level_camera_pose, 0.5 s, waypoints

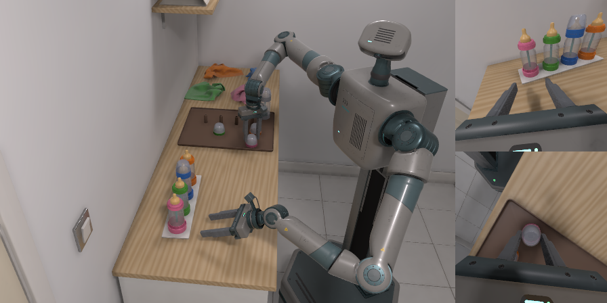R 123 1066 1668, 0 100 1, -94 0 -34, 51. L -59 1053 1066, -86 43 27, 30 0 95, 76. Base. Camera 1111, 0 57 82, 100 -1 0
R531767667500600501406500466051 L485763517414543527530500595076 B500500500

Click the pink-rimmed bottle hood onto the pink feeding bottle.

R526755658500600501406500466050 L485763517414542527530500595076
